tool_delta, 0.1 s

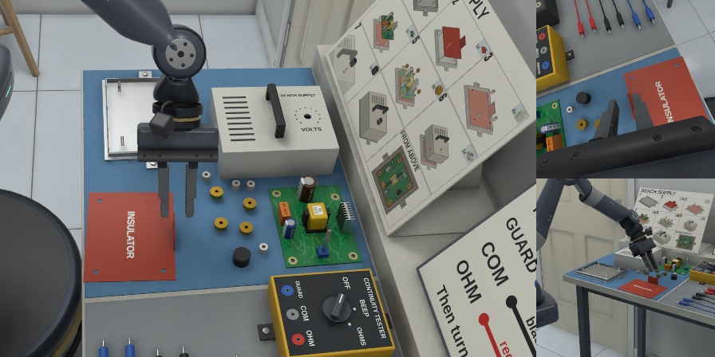R -26 814 651, 7 83 -56, -99 0 -12, 24. Base. Camera 886, 10 74 66, 99 -13 0

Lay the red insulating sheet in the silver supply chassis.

R496501506 B500500500
